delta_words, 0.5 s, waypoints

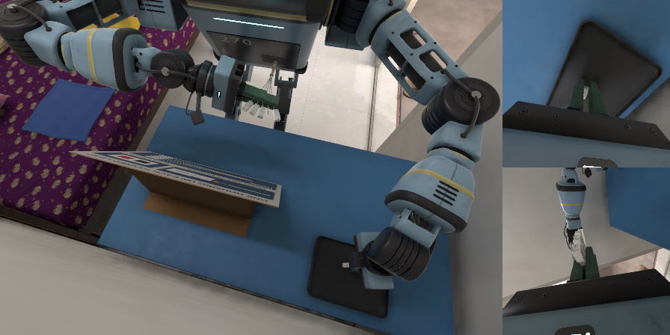R 43 419 351, 95 20 -25, -19 98 6, 1. L 260 680 59, 1 100 -1, -1 -1 -100, 10. Base. Camera 699, 0 90 43, 100 0 0

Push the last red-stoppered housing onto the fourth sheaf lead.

R right 0 close 1 L left 33 up 104 away 27 cw 12 tipleft 2 close 10 B500500500
